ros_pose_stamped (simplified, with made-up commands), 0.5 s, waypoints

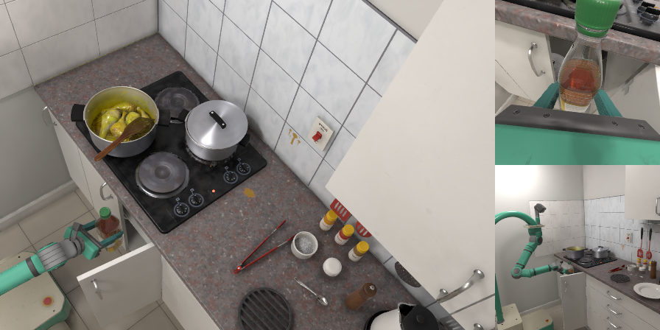R 376 -215 808, 80 16 -57, 19 -98 0, 72. Camera 113 -887 2394, 45 31 -84, 74 -65 16
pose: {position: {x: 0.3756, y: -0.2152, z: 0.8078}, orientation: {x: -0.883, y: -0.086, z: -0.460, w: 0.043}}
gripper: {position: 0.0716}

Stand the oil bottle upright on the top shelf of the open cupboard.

pose: {position: {x: 0.3868, y: -0.2096, z: 0.6901}, orientation: {x: -0.885, y: -0.084, z: -0.457, w: 0.044}}
gripper: {position: 0.0650}
